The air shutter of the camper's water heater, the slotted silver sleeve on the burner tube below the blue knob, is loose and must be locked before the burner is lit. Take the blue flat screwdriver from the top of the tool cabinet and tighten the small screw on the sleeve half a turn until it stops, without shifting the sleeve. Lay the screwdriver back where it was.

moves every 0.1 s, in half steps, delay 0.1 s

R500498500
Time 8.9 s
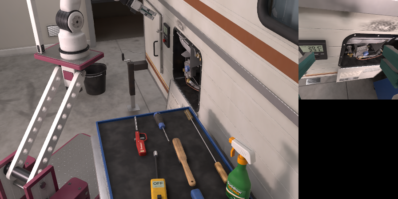C531 R504646733583556498509482402120e416538703

R501502503
R502516504e506516510
R504534505e510530515
R502546504e513538517
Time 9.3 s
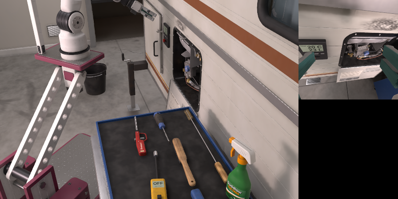C531 R505649733583556498509482402120e417540704

R499544497e510536515
R498540496e506534510
R496534495e501532503
R495518492e492524493
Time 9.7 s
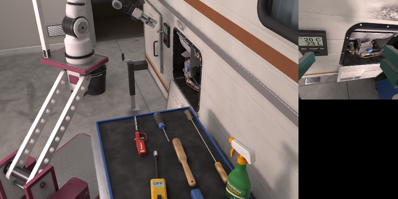C531 R505658734583556498510482402120e419548708

R495504492e493510491
Re498502496
hold
hold
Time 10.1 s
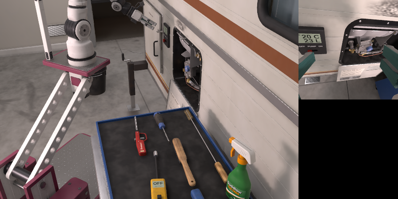C531 R504661732583556498509482402120e418551706

R502496489499504502500
R505494475497510505496
R509490454496518511500
R510488436497526517493
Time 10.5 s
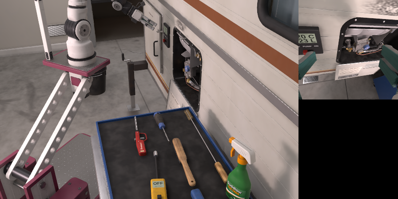C531 R505660729581558492505480402116e417551706

R512486412498534522500
R513486396500540528495
R509490387507542532500
R503496385512540530495
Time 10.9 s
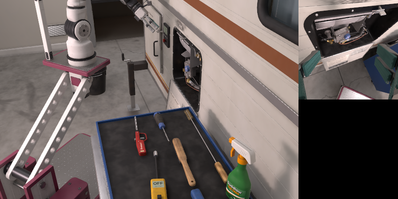C531 R508658709565571473483479404104e415549700

R502502383517538526500
R502508383521536524495
R501514384520534517500
R503520385521534512496
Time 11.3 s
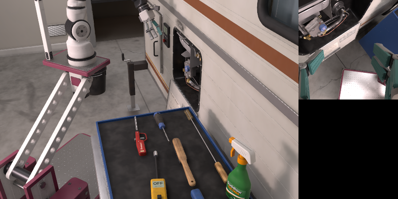C531 R509659684541586469459487410094e417549695

R504528386519534507500
R507534390516532500495
R507538390512532495500
R508542388508532491496
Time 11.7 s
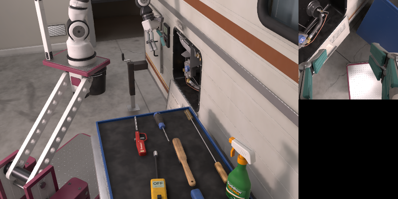C531 R510666659531591472438497422084e426551692

R508544391504530486500
R506544395500528484495
R504546395496528484500
R504548395491528483496
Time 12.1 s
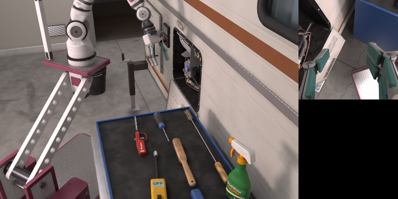C531 R512677635533589467422506438074e440556686

R501550396487528483500
R497550394482528483495
R495546397474526485500
R493544398466522487494e618606548
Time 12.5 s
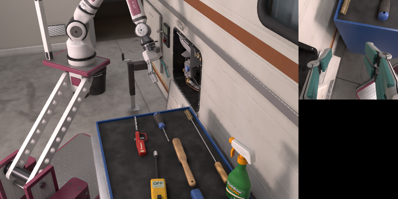C531 R512688611534580451411511455065e458567685

R489540401458518492500e616628552
R483536399452518495496e609648551
R485528415450512498500e593658550
R481522426451508501497
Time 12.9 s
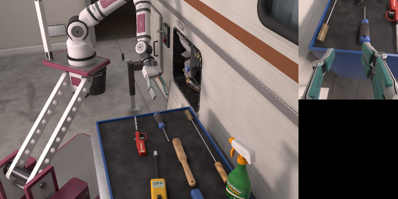C531 R509697589529559425406503466054e482593694

R483516439454506503500e559674553
R486512450458504505500e539666544
R491508464467502504500e521638536
R495504481477500503500e509598528
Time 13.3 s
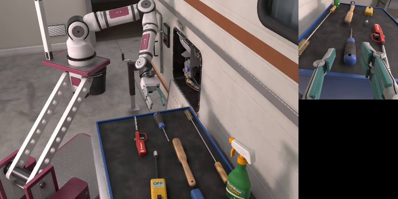C531 R505701575524533409405489471051e495627702

R495498492487500502500e503554515
Re499524509
hold
R500498500
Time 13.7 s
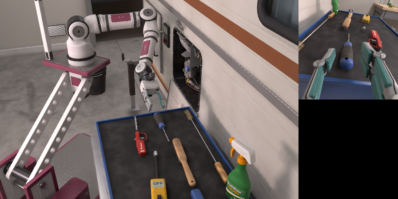C531 R504701573524526406405486472051e496640705

hold
R499500497498500499500
R500502493497500501500
R502508485495500501500
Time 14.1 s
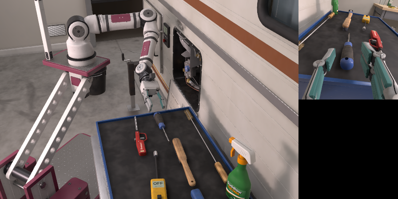C531 R505702573524525406405486472051e496642706

R504516474493500500500
R506524466490500501500
R508530463489500503500
R508530463489500503500
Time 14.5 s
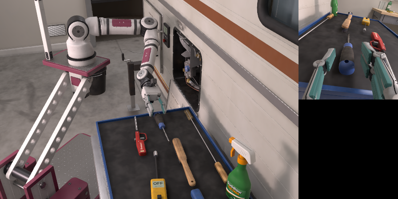C531 R506707566523520405405483473051e497652703

R505526468489500503500
R503518479492500502500e491554488
R503510488496498500460e496528491
R501504491498498499460e497516494
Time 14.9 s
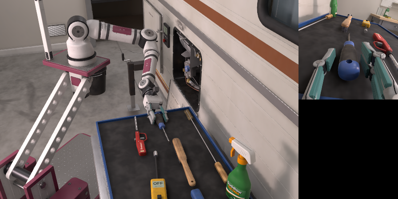C531 R508712560523514404405480474051e495669700

R499500497500500500460e498508499
R504502500500500500463e500502500
Re501498498
hold
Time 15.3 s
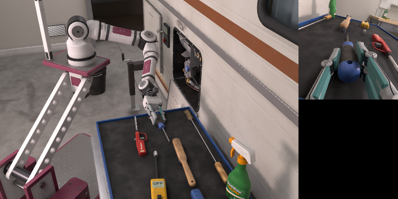C531 R507712559522512403405479476030e494671700

hold
R504500500
R504492500
R502476501
R495452504502498497500
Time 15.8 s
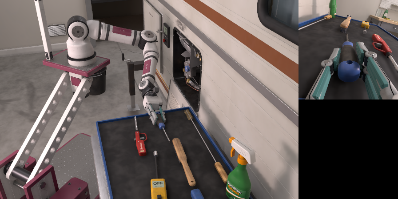C531 R508712560523513404406479475030e494670700

R496438514505496491500
R499430530510490483500
R500430547516484472500
R500438567526478460500e495334485
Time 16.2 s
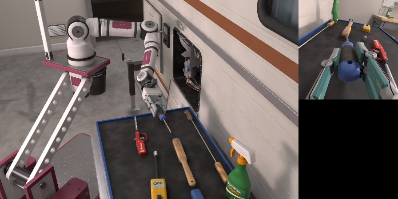C531 R508700563528515405406487470030e497652700

R502452583536472451500e481332473
R506458596542470448500e467344465
R505464603548470450500
R504466604552470454500
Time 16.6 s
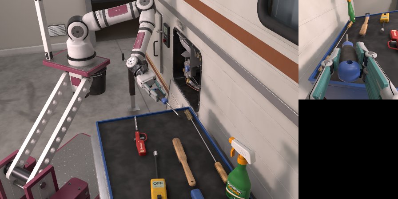C531 R508691578548523415413521456030e494617695

R504466604555470458500
R501480605553468466500e451414446
R494496601547466472500
R486518599539462477500
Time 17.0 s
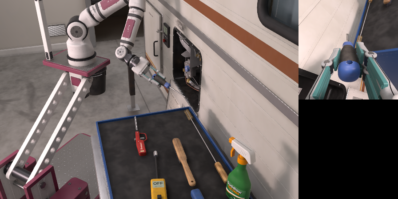C531 R509684604576533443440568458030e483593686

R480542597529460482500
R473562593518458485500
R468576590512458488500e549622436
R464582588511458490500e528618410
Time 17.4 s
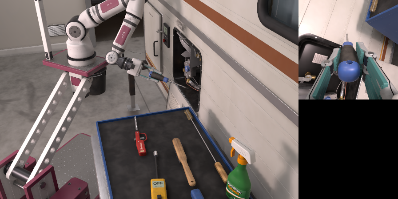C531 R506692625592530475462584462030e486601674

R465582586511458490500e499594376
R466580585511456490500e476580360
R468580586512456491500e468584377
R479578578515462490500e469588403
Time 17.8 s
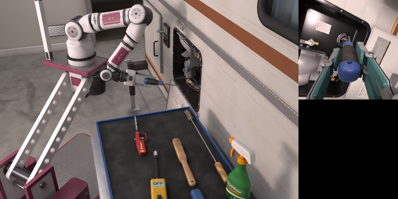C531 R499710644597523506481590460030e487623650

R496578570518470490500e468588421
R517576554522478487500e458586422
R535572539525486485500e450586424
R541560524524492486500e448578435
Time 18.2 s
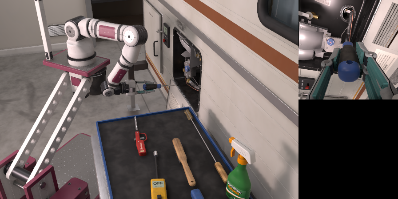C531 R499726660595511530498596471030e480641631

R541548517520498489500e450570447
R532532509514500492500e461552463
R520520505508500495500e475532479
R509510501e487516490
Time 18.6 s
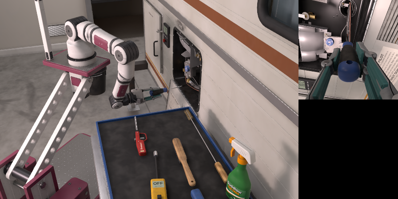C531 R508737664594497534508599486030e470656620

R501504503502500501500
hold
R498498499
hold
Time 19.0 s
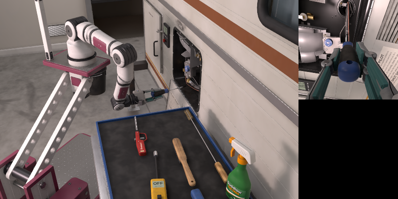C531 R509738664594496534509599488030e468658619

R502498501e496500495
R506496501e488500488
R511496502e485502486
R510494503e490496489
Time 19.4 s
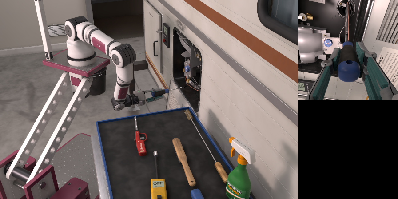C531 R510738664594496534509599488030e467658617

R508494502e496496495
R509494501e500498500
R511496502e502498501
R510496503
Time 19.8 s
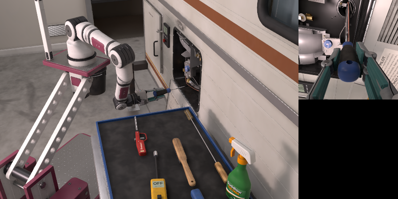C531 R512738665594496534509599488030e466658616

R510496503
R510496503
R510494503498500499500
R510496503
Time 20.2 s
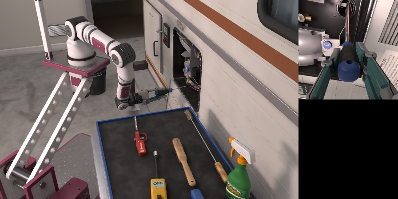C531 R515737665594496534509599488030e467657617

R510498503
R508498502
R506498501
R506496501
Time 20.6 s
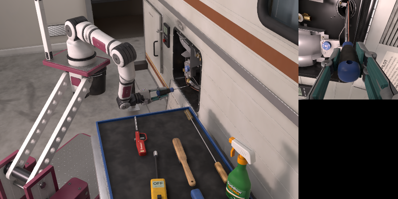C531 R517738666594496534509599487030e468657618

R497496501
hold
hold
R500498500
hold
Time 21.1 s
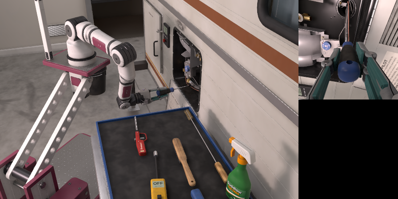C531 R517737666594496534509599487030e468657618

hold
R505494503
R513492505
R519490507501502498500
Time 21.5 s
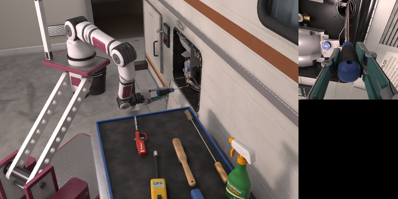C531 R517737666594496534509599487030e468657618

R525490508505502499500
R528490507523500504500
R528494507548496510500
R527496509576496517500
